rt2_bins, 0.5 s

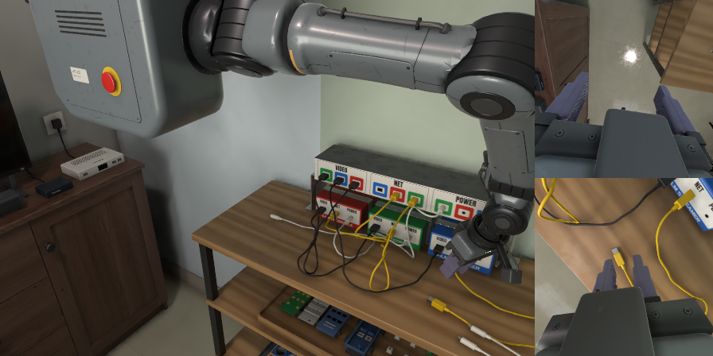R 305 -536 109, 20 35 -92, 87 -50 0, 27. L 360 370 359, 0 0 -100, 0 -100 0, 94. Base. Camera -471 -667 704, 69 55 -46, 60 -80 -5

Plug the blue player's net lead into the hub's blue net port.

0 116 125 103 129 128 153 182 128 128 128 128 128 128 0 128 128 128
